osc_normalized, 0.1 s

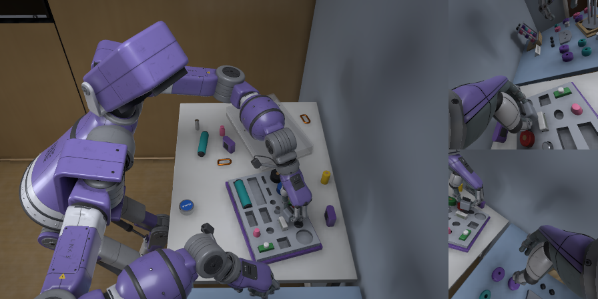R 419 -361 192, 0 0 -100, 100 0 0, 44, tips 15 17 125, 24 76 125, 6 76 126, -10 40 66. L 551 -99 111, 0 0 -100, -51 86 0, 27, tips 15 -25 124, 24 -67 126, 6 -67 125, -10 -42 56. Base. Camera 351 -761 1141, 1 66 -75, 100 -1 0

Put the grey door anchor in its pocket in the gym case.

[0.000, 0.000, 0.000, 0.000, 0.000, 0.000, 0.08, 0.000, 0.000, 0.000, 0.000, 0.000, 0.000, 0.000, 0.000, 0.000, 0.000, 0.000, 0.000, -0.031, -0.091, -0.032, 0.001, 0.000, -0.109, 0.73, 0.000, 0.000, 0.000, 0.000, 0.000, 0.000, 0.000, 0.000, 0.000, 0.000, 0.000, 0.000, 0.000, 0.000, 0.000]
